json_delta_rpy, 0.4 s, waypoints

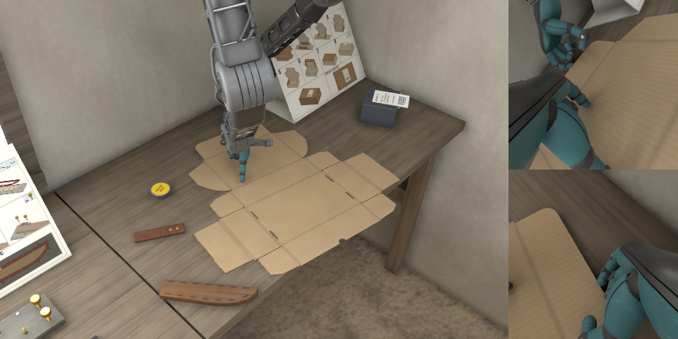R 325 15 14, -59 -7 -81, 59 65 -48, 28, tips 16 17 107, 16 76 107, 6 44 75, -10 40 66. L 171 105 12, 2 0 -100, -92 39 -2, 73, tips 14 14 122, 15 -103 124, 6 -43 74, -10 -40 66. Base. Camera -852 626 966, 67 -37 -65, -48 -88 1

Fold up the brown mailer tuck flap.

{"right": {"position": {"x": -6.9, "y": -2.1, "z": 1.1}, "rotation": {"roll": -0.4, "pitch": 0.8, "yaw": 0.1}, "grip": 0.31, "thumb": {"thumb_x": -0.1, "thumb_y": -0.1, "thumb_z": -0.1}, "index": {"index_x": -1.0, "index_y": 3.0, "index_z": 2.0}, "middle": {"middle_x": 0.0, "middle_y": 0.0, "middle_z": -0.4}, "ring": {"ring_x": 0.0, "ring_y": 0.0, "ring_z": 0.2}}, "left": {"position": {"x": -4.4, "y": 2.3, "z": -11.4}, "rotation": {"roll": 0.5, "pitch": 1.0, "yaw": 0.0}, "grip": 0.60, "thumb": {"thumb_x": 2.1, "thumb_y": -13.9, "thumb_z": 4.0}, "index": {"index_x": 1.3, "index_y": 11.8, "index_z": 3.1}, "middle": {"middle_x": 0.0, "middle_y": 0.1, "middle_z": 0.4}, "ring": {"ring_x": -0.5, "ring_y": 0.1, "ring_z": -0.1}}, "base": {"forward": -0.1, "left": 0.2, "turn_left": 0.0}}
